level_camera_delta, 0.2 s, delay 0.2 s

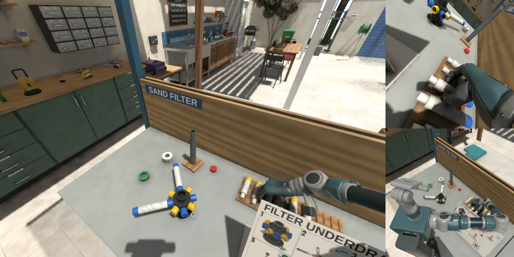R 324 653 333, -1 100 0, -86 -1 51, 29, tips 15 24 124, 24 70 126, 6 67 125, -10 40 66, -21 39 60. Base. Camera 684, 0 61 79, 100 0 0

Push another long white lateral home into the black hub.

R499502500499500500491t500505500i500494500m500497501r500500500l500500500 B500500500
